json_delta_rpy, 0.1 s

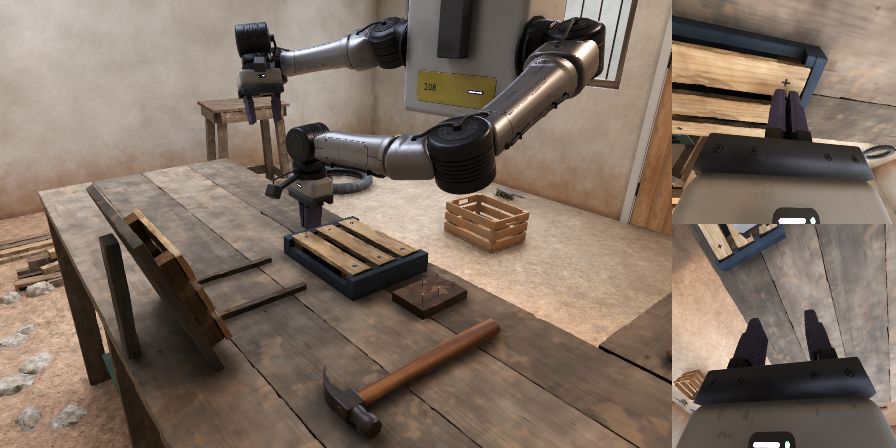R 420 -279 276, 12 32 -94, 94 -34 0, 48. L 443 -96 81, 0 -1 -100, -12 -99 1, 3. Base. Camera 1063 655 493, -62 -67 -40, -73 68 -1

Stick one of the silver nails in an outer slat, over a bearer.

{"left": {"position": {"x": 0.2, "y": 0.1, "z": -1.7}, "grip": 0.00}}
